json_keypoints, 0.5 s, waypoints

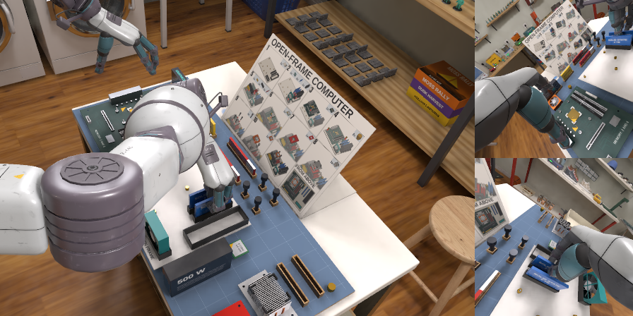R 766 -183 87, -1 0 -100, 11 -99 0, 5, tips 21 45 153, 31 71 155, 6 71 155. L 678 250 177, 1 0 -100, -95 31 -1, 119, tips 22 14 152, 30 -130 154, 6 -130 154. Camera 501 -738 926, 33 58 -75, 91 -41 8
{"right": {"points": [766.6, -182.9, 207.0, 764.3, -170.3, 87.0, 767.0, -195.4, 87.0], "thumb": [21.0, 45.2, 153.3], "index": [30.5, 70.6, 154.8], "middle": [6.1, 71.1, 154.6]}, "left": {"points": [677.1, 249.7, 297.5, 611.9, 271.2, 177.0, 744.1, 228.2, 178.0], "thumb": [21.5, 13.6, 151.9], "index": [29.9, -129.6, 153.6], "middle": [5.8, -130.2, 154.5]}}

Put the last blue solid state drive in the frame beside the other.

{"right": {"points": [766.6, -183.0, 207.1, 763.5, -164.2, 87.1, 767.5, -201.5, 87.1], "thumb": [21.3, 38.3, 153.2], "index": [30.5, 75.8, 154.9], "middle": [6.1, 76.6, 154.6]}, "left": {"points": [677.2, 249.3, 297.6, 612.1, 270.8, 177.1, 744.2, 227.8, 178.1]}}
